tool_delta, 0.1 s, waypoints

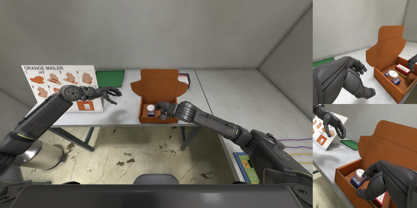R 8 487 322, -40 92 2, -28 -14 95, 31, tips 13 17 105, 18 61 105, 3 61 105, -10 62 102, -23 64 92. L -214 433 380, 63 77 -9, -23 7 -97, 48, tips 12 -9 105, 18 -70 105, 3 -70 105, -11 -70 102, -23 -69 93. Base. Head 0 52. Camera 1450, 0 78 62, 100 0 0

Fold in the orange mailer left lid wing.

R501498502499502505499t500500500i500500500m500500500r500500500l500500500 L501480503508517487501t500500500i500500500m500500500r500500500l499497498 B500500500 E503498
